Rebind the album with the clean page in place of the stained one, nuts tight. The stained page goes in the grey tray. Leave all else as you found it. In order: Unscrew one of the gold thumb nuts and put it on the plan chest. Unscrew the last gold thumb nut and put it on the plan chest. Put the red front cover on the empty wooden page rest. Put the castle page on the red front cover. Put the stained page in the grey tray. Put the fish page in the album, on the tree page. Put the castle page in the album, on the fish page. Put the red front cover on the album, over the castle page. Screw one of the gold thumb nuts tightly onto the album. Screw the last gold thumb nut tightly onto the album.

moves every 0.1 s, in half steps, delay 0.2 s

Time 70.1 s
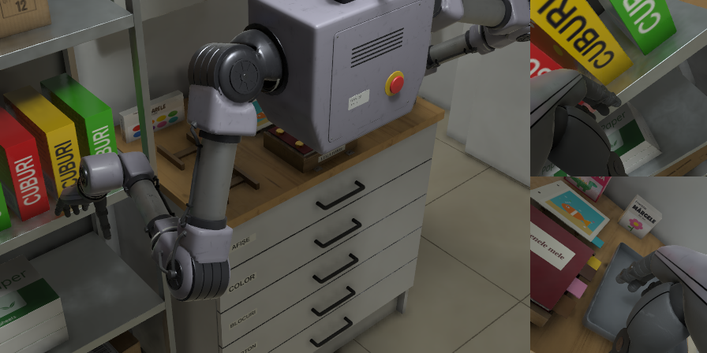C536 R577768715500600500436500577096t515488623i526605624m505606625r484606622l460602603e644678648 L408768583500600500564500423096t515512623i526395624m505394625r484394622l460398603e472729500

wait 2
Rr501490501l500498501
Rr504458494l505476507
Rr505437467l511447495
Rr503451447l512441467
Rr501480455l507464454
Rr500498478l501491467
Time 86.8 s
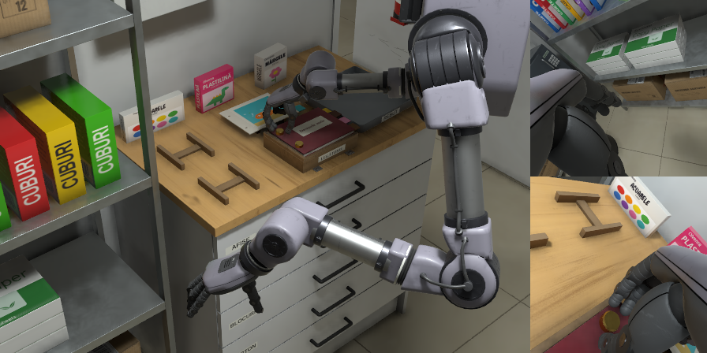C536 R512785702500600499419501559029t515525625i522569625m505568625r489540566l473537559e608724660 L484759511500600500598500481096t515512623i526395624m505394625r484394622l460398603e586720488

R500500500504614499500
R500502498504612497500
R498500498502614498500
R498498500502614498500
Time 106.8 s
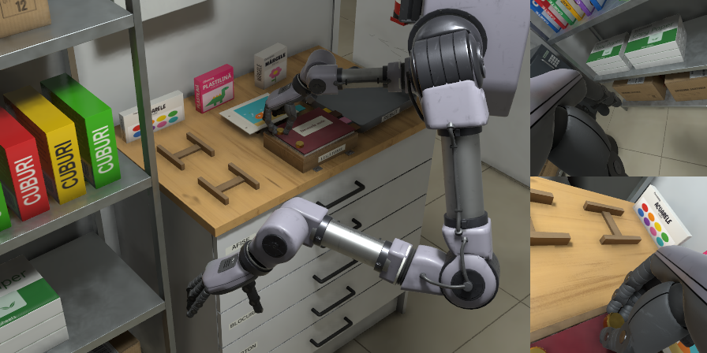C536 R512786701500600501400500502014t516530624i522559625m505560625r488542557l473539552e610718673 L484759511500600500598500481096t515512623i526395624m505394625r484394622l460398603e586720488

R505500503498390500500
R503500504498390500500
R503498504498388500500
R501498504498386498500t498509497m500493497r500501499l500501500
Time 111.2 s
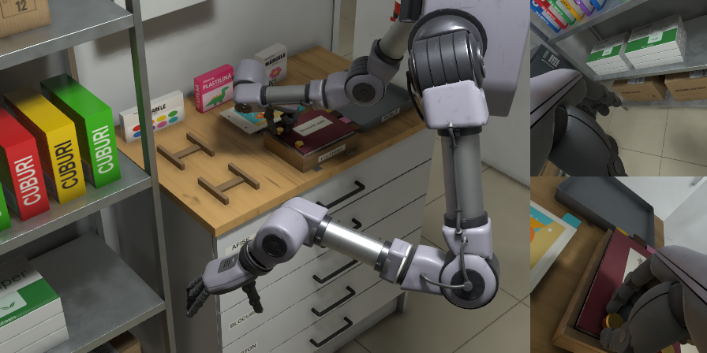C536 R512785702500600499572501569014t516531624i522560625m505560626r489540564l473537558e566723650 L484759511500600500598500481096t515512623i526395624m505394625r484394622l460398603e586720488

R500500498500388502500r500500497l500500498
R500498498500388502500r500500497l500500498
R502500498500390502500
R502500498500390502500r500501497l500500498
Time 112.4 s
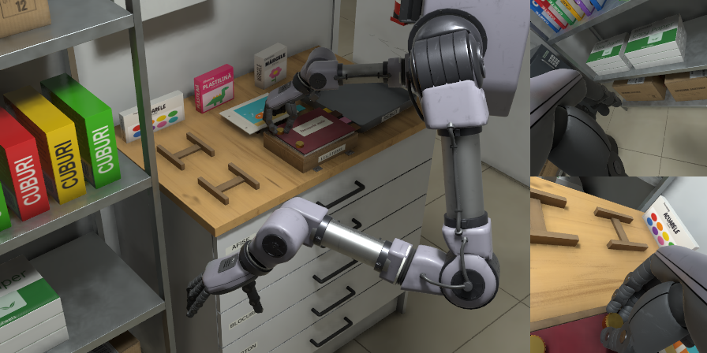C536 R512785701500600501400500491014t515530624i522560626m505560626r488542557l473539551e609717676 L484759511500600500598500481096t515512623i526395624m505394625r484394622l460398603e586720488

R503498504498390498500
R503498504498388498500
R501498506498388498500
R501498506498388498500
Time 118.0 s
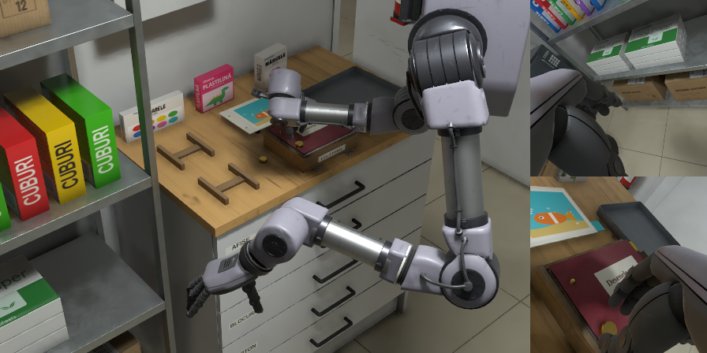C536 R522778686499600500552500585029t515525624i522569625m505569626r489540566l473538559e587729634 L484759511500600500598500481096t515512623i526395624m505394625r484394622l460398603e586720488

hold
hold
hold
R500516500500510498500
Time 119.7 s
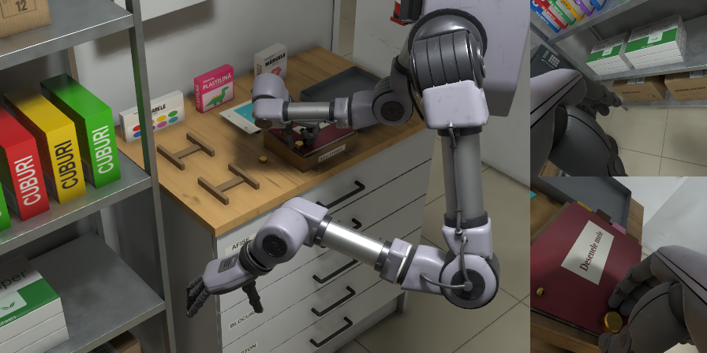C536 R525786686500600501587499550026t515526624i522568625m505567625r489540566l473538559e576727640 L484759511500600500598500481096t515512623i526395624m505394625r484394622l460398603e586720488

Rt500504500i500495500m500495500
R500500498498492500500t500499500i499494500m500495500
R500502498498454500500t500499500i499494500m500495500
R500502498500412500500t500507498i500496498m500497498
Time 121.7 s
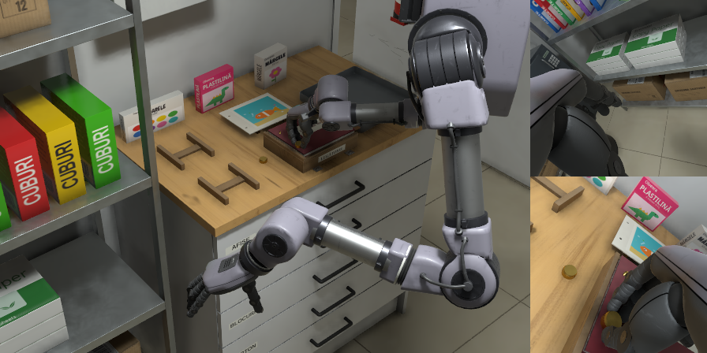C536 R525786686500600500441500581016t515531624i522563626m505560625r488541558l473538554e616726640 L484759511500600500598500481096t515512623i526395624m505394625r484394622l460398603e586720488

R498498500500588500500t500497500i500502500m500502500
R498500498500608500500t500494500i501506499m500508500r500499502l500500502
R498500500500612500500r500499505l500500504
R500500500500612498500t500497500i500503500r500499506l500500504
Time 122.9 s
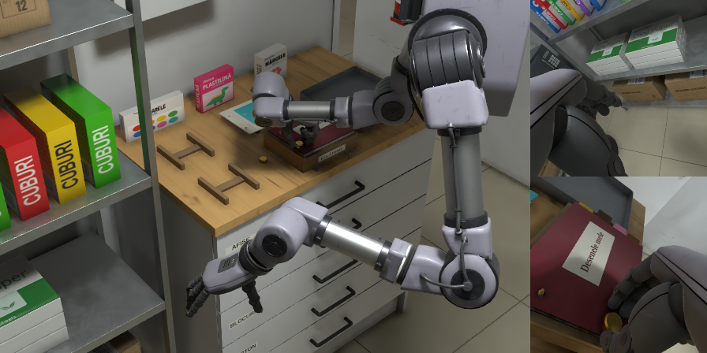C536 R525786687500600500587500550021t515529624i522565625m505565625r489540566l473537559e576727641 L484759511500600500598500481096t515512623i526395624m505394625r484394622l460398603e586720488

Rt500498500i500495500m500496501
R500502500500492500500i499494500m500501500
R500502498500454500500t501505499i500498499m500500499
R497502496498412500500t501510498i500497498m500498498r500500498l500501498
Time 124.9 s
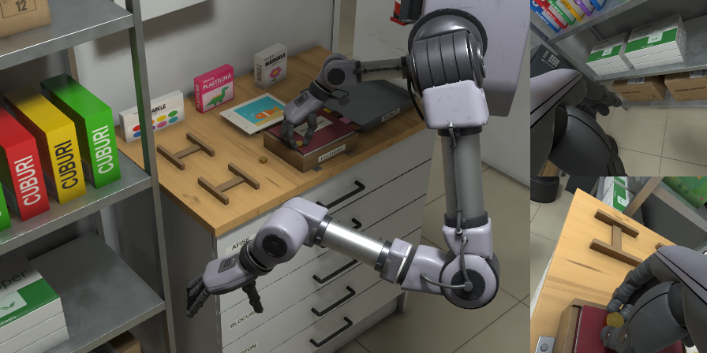C536 R525786686501600501414502449014t516532624i522561625m505561624r488542556l472539551e616714679 L484759511500600500598500481096t515512623i526395624m505394625r484394622l460398603e586720488

R502502502498388500500
R500502502500386500500
R500502502500390498500
R500502502500398498500
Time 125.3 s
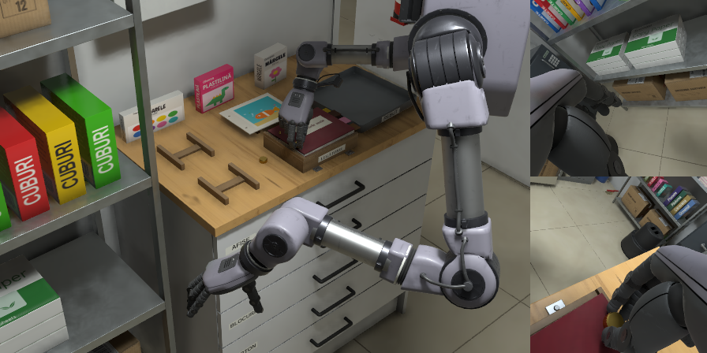C536 R525786686499600501470500405014t514532625i522561625m505561625r488543556l472540551e601716681 L484759511500600500598500481096t515512623i526395624m505394625r484394622l460398603e586720488

R500500500499432496500
R500500498499474496500
R500502498500494498500
Rt501511496
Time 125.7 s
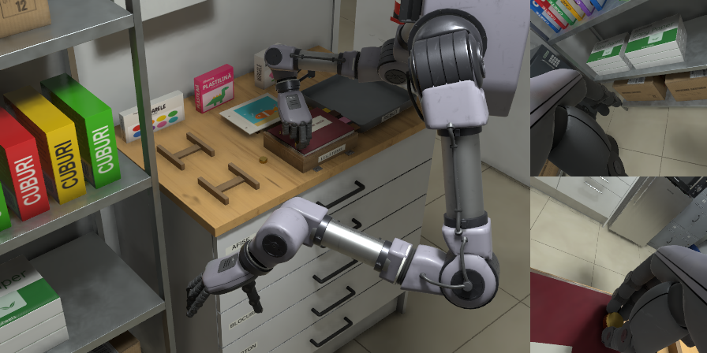C536 R525786686500600500538500407014t514531625i522560625m505561625r488543556l472540551e581719672 L484759511500600500598500481096t515512623i526395624m505394625r484394622l460398603e586720488

hold
Rt501508498i500496499m500497499
Rt500503500i500499500m500499500
R500500500t500500501i500501500m500501500
R498498498t500499500
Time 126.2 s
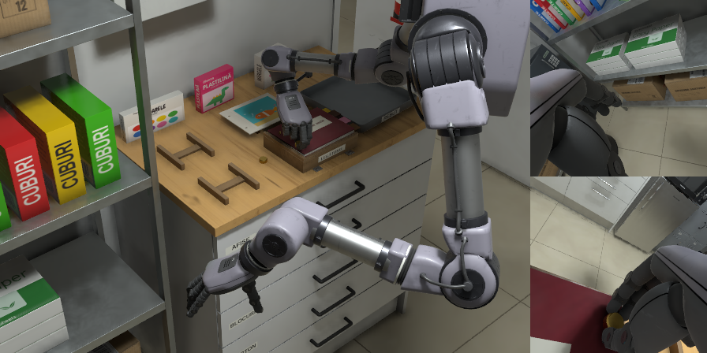C536 R525786686500600500539500408016t514530625i522561626m505562625r488543556l472540551e580719672 L484759511500600500598500481096t515512623i526395624m505394625r484394622l460398603e586720488

R498496498500508500500i500501500m500501500
R498496498500546500500t500499500i500501500m500501500
R500498500502588500500t500498500i500503500m500503500
R502498502500606500500t500494499i501508499m500507500r500499503l500499502
R500498500498612502500t500496499m500505500r500499505l500499504
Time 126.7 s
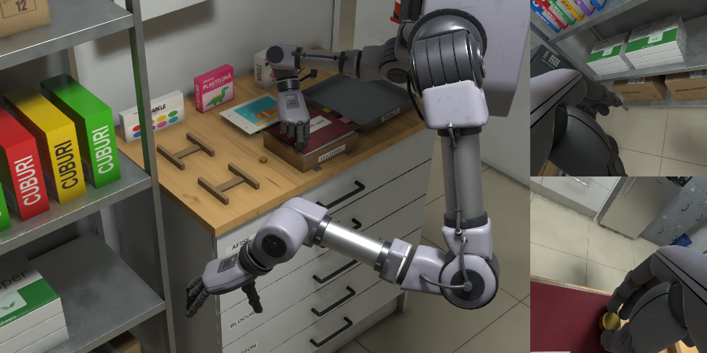C536 R525785686501600501506501400020t514528625i522563626m505564625r488543556l472540551e589718677 L484759511500600500598500481096t515512623i526395624m505394625r484394622l460398603e586720488

R500500500500614502500t501498500i500504500r500499505l500499504
R502500500500612502500r500499505l500499505
R502500500498610502500i500499500r500499505l500499504
R500500500501610504500i500499500r500499504l500499504
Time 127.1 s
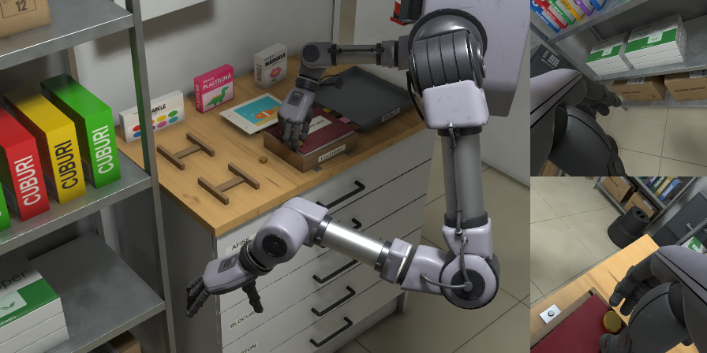C536 R525785686502600501430502428030t515524624i523570625m505569625r488541562l473539555e612713681 L484759511500600500598500481096t515512623i526395624m505394625r484394622l460398603e586720488

R500500498501610504500
R500498498500610502500
R500498500502610502500
R498498498502612502500
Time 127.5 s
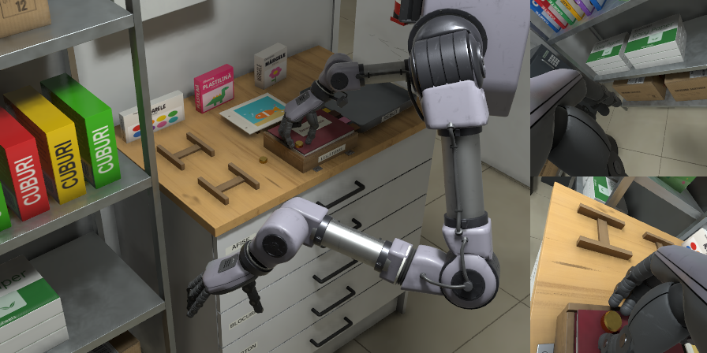C536 R525785686501600499400501503029t515524625i522569625m505569625r489540566l473538559e624718666 L484759511500600500598500481096t515512623i526395624m505394625r484394622l460398603e586720488

R500500498502612500500
R498500500504612499500
R498500500504612499500
R500500498502614500500
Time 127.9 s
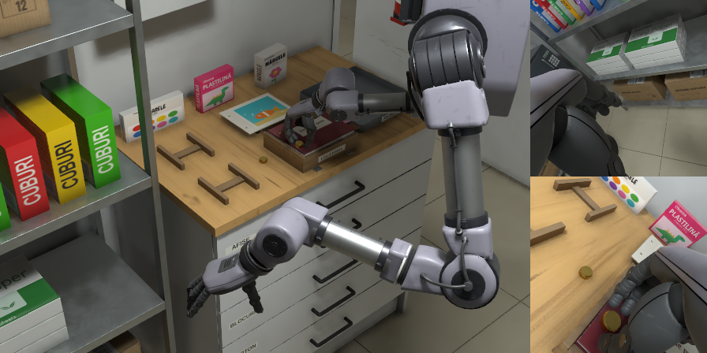C536 R525785686500600499434501575029t515524625i522569625m505569625r489540566l473538559e618726643 L484759511500600500598500481096t515512623i526395624m505394625r484394622l460398603e586720488

R500498500502612500500
R498498500502610498500
R498498500502612498500
R498498500502612498500
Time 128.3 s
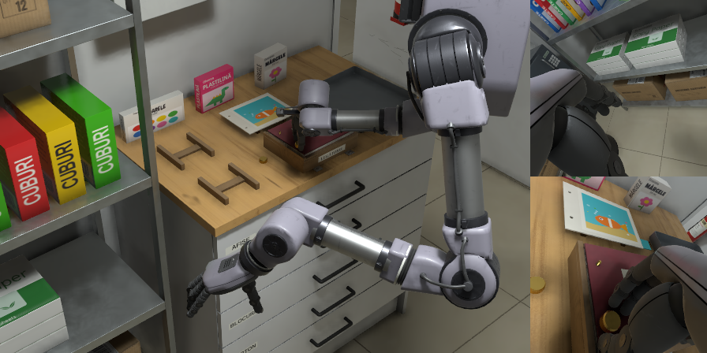C536 R525785686499600499512501599029t515524625i522569625m505569625r489540566l473538559e599729633 L484759511500600500598500481096t515512623i526395624m505394625r484394622l460398603e586720488

R500498500502610498500
R500498502501604496500t500503500i500498500m500499501
R498502502499568496500t500506500i500495500m500496501
R499504504500524498500
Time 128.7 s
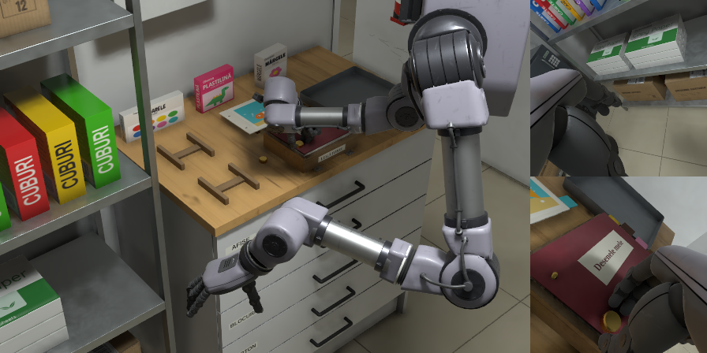C536 R525785686499600500581501559028t515525625i522568625m505568625r489540566l473538559e579728639 L484759511500600500598500481096t515512623i526395624m505394625r484394622l460398603e586720488

R502506502t500505500i500495500m500494500
Rt500502500i500495500m500494500
Rt500500499i500495500m500494500
Ri500495500m500499500
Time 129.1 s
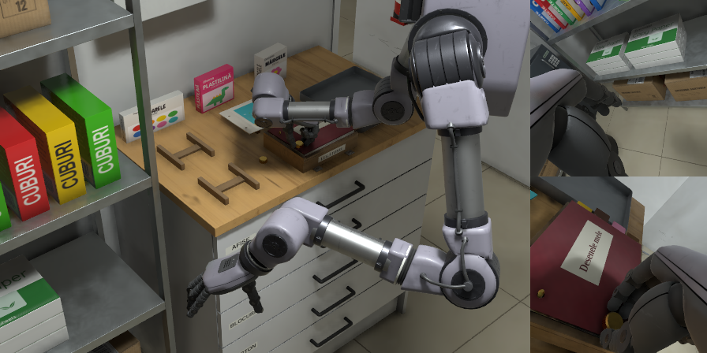C536 R524786687500600500586500550018t515530625i522562625m505562626r489540566l473538559e576727641 L484759511500600500598500481096t515512623i526395624m505394625r484394622l460398603e586720488

R500502498500492500500t500506499i500499500m500498499
R498502498500454500500t501511498i500498499m500497498r500500499l500500499
R498502498498412500500t501515497i500496498m500495498r500500497l500500497
R500502498500392500500i500494498m500494498
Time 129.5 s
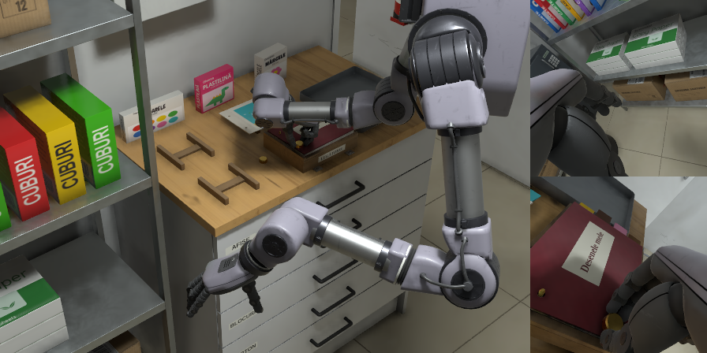C536 R524786687500600500578500562016t515530624i522561626m505561626r489540565l473538559e579728639 L484759511500600500598500481096t515512623i526395624m505394625r484394622l460398603e586720488

R502502498500386502500t500512497m500493497r500500497l500500498
R502502498500388502500r500500497l500500498
R502502498500388500500t500511497l500500498
R502502498500390500500r500500497l500500498
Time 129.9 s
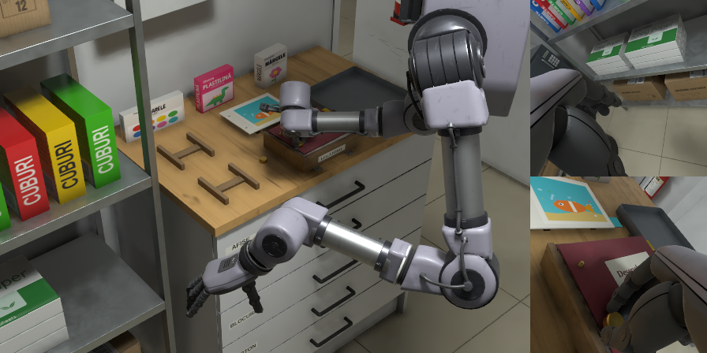C536 R524786686500600499508500600014t516531625i522560625m505561625r489541561l473538556e599729633 L484759511500600500598500481096t515512623i526395624m505394625r484394622l460398603e586720488

R504502497500386502500
R504502499500386502500r500501497l500501498
R504502499500386502500
R504502499498386502500
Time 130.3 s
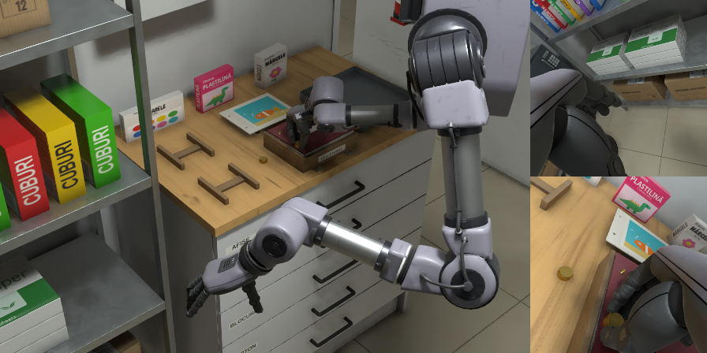C536 R524786686501600500433501574014t516532625i522560625m505561625r488541558l473538554e617726642 L484759511500600500598500481096t515512623i526395624m505394625r484394622l460398603e586720488

R504502499498388500500t498511496r500501499l500501498
R504502501500388500500
R502502502498390500500
R502502502498386500500
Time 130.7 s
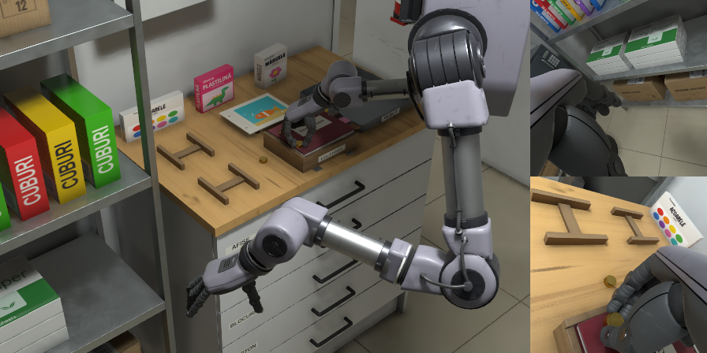C536 R525786686501600501400501510014t516532624i522560625m505561625r488542556l472539552e624720659 L484759511500600500598500481096t515512623i526395624m505394625r484394622l460398603e586720488

R503502504498386500500
R503500504498386500500
R502500502498390500500
R502500502498388498500t498511497i499491497m500495498r500501499l500501500
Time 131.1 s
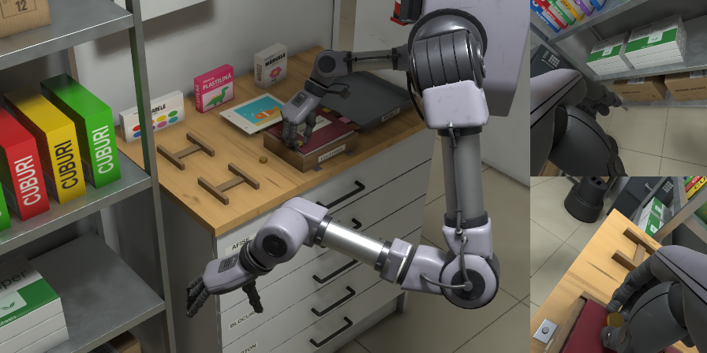C536 R525786686500600501433501425015t516531624i522563626m505561625r488542556l472540551e612714681 L484759511500600500598500481096t515512623i526395624m505394625r484394622l460398603e586720488

R502502502497388496500i499490497m500497499
R506502501499388496500t501512497i499488497m500498499
R515502503501394496500
R522502508501434494500t503503499i499492497m500502500r500499503l500499502
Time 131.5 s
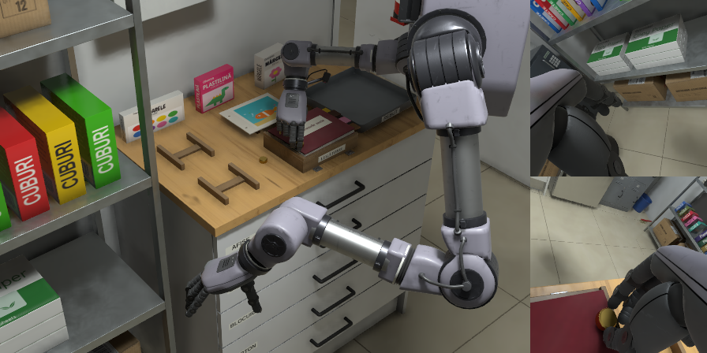C536 R523786686498600500500500400013t513534623i522567627m505556623r488543555l472540551e594717679 L483758510500600500598500481096t515512623i526395624m505394625r484394622l460398603e586720488

Rt501492501i500499498m500508501r500499505l501498505
R526498520505494493500t500486502i500504499m500512502r500498508l500499506
R526496518505504493500t500487502i500504500l500499505
R527498515504544491500i500503500m500505501r500499505l500499504
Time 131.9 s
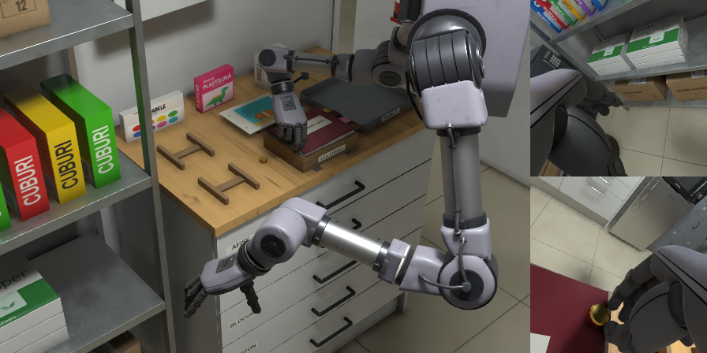C536 R521785684497600498538499407017t515533623i522566625m505564624r488542561l473539556e580719671 L483758510500600500598500481096t515512623i526395624m505394625r484394622l460398603e586720488

R527502515502586491500t500494501i500503499r500499503
R525502512501606494500
R515500505501612496500t500499500
R504500501500612498500t500501500
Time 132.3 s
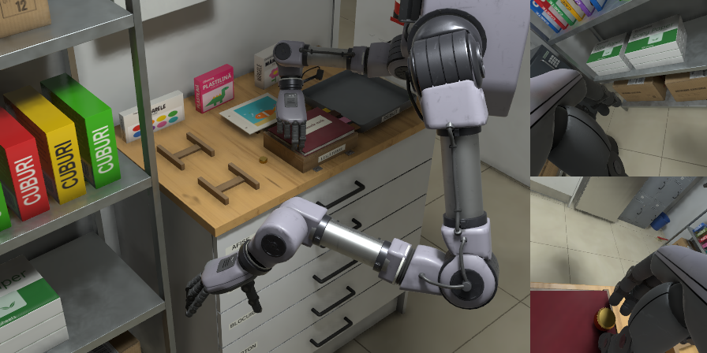C536 R524785686499600500486500401031t515524624i523572625m505568625r489540566l473538559e595717679 L484759511500600500598500481096t515512623i526395624m505394625r484394622l460398603e586720488

R498498498498612500500i500498501
R500498498500612502500
R502498500500614502500
R500498498501612504500
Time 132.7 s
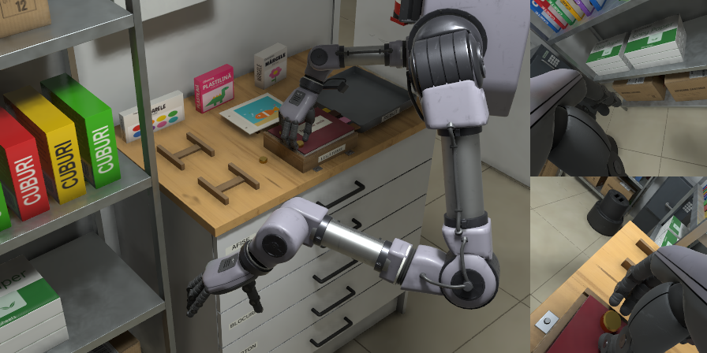C536 R525785687502600500424501435029t515525624i523570625m505568625r489540566l473538559e612713682 L484759511500600500598500481096t515512623i526395624m505394625r484394622l460398603e586720488

R498498498501612504500
R497498496501614504500
R498498498502614502500
R498498498502612502500
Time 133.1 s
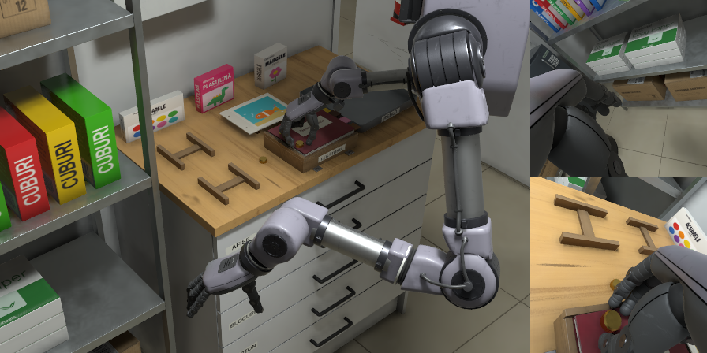C536 R525785686501600499403501524029t515525624i522569626m505568625r489540566l473538559e624720659 L484759511500600500598500481096t515512623i526395624m505394625r484394622l460398603e586720488

R498498498502612502500
R498498498502610502500
R496496501502614502500
R496496501502612500500
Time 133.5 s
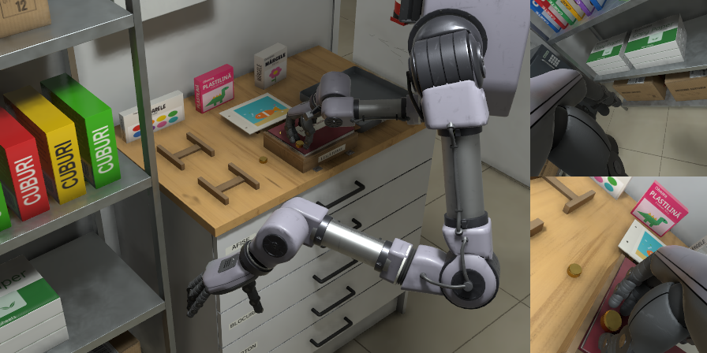C536 R525785686500600499452501588029t515525624i522569626m505568625r489540566l473538559e614727638 L484759511500600500598500481096t515512623i526395624m505394625r484394622l460398603e586720488

R498498500502612500500
R498498500502614500500
R498498500502614500500
R496496501502614498500
